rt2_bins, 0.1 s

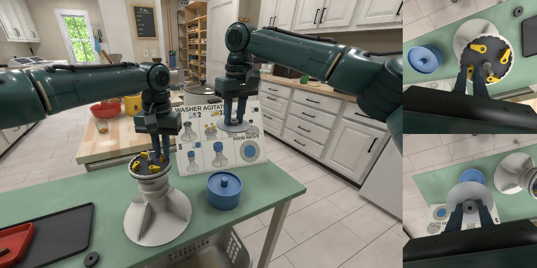R 536 -227 308, -1 1 -100, -17 99 1, 31. L 531 -15 230, -1 0 -100, 38 92 0, 14. Base. Camera 117 -23 502, 86 -22 -47, -25 -97 0

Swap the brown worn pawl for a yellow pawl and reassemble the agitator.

0 128 128 128 128 128 128 254 128 128 128 128 128 128 255 128 128 128
